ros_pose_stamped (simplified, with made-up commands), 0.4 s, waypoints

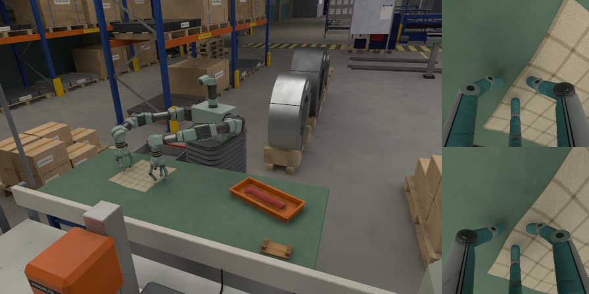R 609 -280 871, 0 0 -100, -15 99 0, 44, tips 0 -30 146, 26 15 147, -26 15 147. L 560 7 871, 0 0 -100, 93 -36 0, 44, tips 0 30 146, 26 -15 147, -26 -15 147. Base. Camera 1540 1298 1814, -70 -57 -43, -62 78 -3
right_pose: {position: {x: 0.6094, y: -0.2798, z: 0.8706}, orientation: {x: 0.077, y: -0.997, z: -0.001, w: 0.002}}
right_gripper: {position: 0.0435}
right_thumb: {thumb_x: 0.0000, thumb_y: -0.0300, thumb_z: 0.1463}
right_index: {index_x: 0.0256, index_y: 0.0149, index_z: 0.1468}
right_middle: {middle_x: -0.0258, middle_y: 0.0147, middle_z: 0.1467}
left_pose: {position: {x: 0.5600, y: 0.0073, z: 0.8708}, orientation: {x: -0.825, y: -0.565, z: -0.002, w: 0.002}}
left_gripper: {position: 0.0437}
left_thumb: {thumb_x: 0.0000, thumb_y: 0.0300, thumb_z: 0.1464}
left_index: {index_x: 0.0259, index_y: -0.0150, index_z: 0.1467}
left_middle: {middle_x: -0.0256, middle_y: -0.0148, middle_z: 0.1466}
base: {forward: 0.0000, left: 0.0000, turn_left: 0.000}

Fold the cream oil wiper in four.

right_pose: {position: {x: 0.6087, y: -0.2777, z: 0.8620}, orientation: {x: 0.077, y: -0.997, z: -0.001, w: 0.002}}
right_gripper: {position: 0.0292}
right_thumb: {thumb_x: 0.0000, thumb_y: -0.0228, thumb_z: 0.1463}
right_index: {index_x: 0.0185, index_y: 0.0102, index_z: 0.1466}
right_middle: {middle_x: -0.0189, middle_y: 0.0112, middle_z: 0.1465}
left_pose: {position: {x: 0.5598, y: 0.0062, z: 0.8631}, orientation: {x: -0.825, y: -0.565, z: -0.002, w: 0.001}}
left_gripper: {position: 0.0289}
left_thumb: {thumb_x: 0.0000, thumb_y: 0.0229, thumb_z: 0.1464}
left_index: {index_x: 0.0180, index_y: -0.0103, index_z: 0.1467}
left_middle: {middle_x: -0.0189, middle_y: -0.0111, middle_z: 0.1463}
base: {forward: -0.0002, left: 0.0005, turn_left: 0.000}
